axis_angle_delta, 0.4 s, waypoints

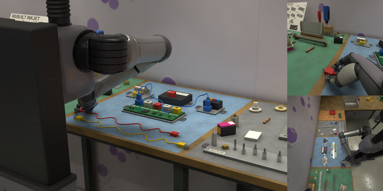R 321 220 11, 0 71 -71, 100 1 0, 11, tips 13 22 104, 13 55 106, 5 36 62, -8 34 56. Base. Camera -834 -946 611, 76 57 -32, 59 -81 -3

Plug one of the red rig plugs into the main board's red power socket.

position: 0.0 0.0 -0.1; rotation: -0.88 0.47 0.08 0.1; gripper: 0.0; thumb: 0.0 0.4 0.0; index: 0.1 -0.6 0.0; middle: 0.0 0.1 -0.1; ring: 0.0 0.0 0.0
base: 0.0 0.0 0.0
